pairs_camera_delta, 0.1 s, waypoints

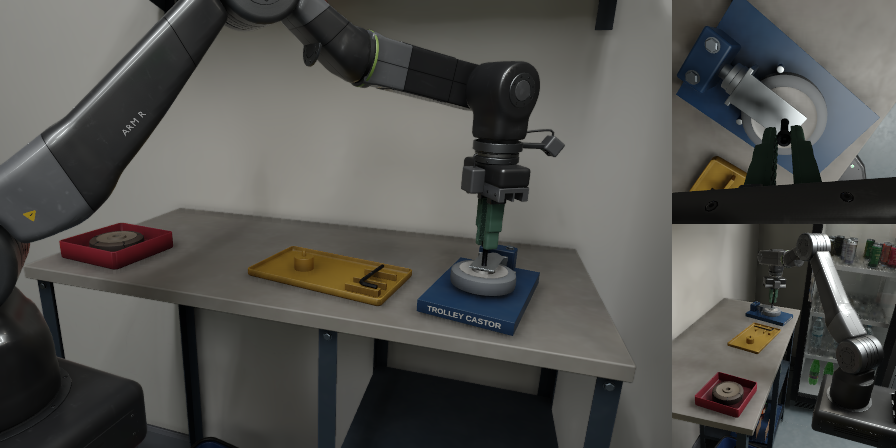R 235 23 737, -1 96 30, 23 29 -93, 12. Base. Camera 324, 2 -96 -27

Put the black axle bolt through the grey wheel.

position x=-1 y=+5 z=+2 rotation rx=-0.2 ry=-0.1 rz=+0.3 grip=-3 | base forward=+0 left=+0 turn_left=+0.0
